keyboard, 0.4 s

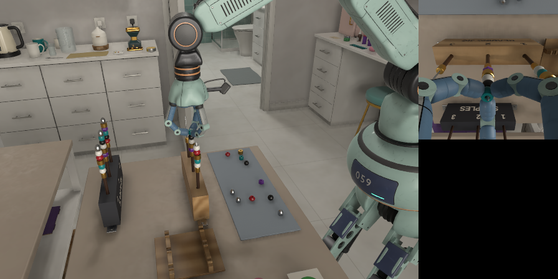R -57 379 721, -1 100 0, -32 -1 -95, 9, tips 0 -13 131, 11 5 132, -11 6 132. Base. Camera 562, -1 48 88, 100 3 0

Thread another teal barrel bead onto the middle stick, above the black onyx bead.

> f2 thumb 0 -6 3 index 6 4 3 middle -7 4 4
